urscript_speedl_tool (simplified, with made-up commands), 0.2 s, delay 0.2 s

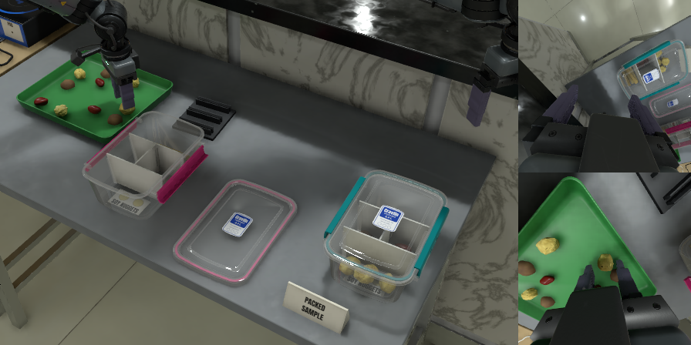R -317 933 1251, 0 100 0, 51 0 -86, 42. L 417 678 879, 0 100 0, -94 0 -34, 94. Base. Camera 1778, 0 69 73, 100 -1 0

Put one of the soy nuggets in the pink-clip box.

right: speedl(in_tool([-0.001, -0.001, 0.023, -0.01, 0.00, 0.00]), a=5)
right: rq_move(158)
left: speedl(in_tool([0.000, 0.000, 0.000, 0.00, 0.00, 0.00]), a=5)
left: rq_move(0)
set_base([0.000, 0.000, 0.00])
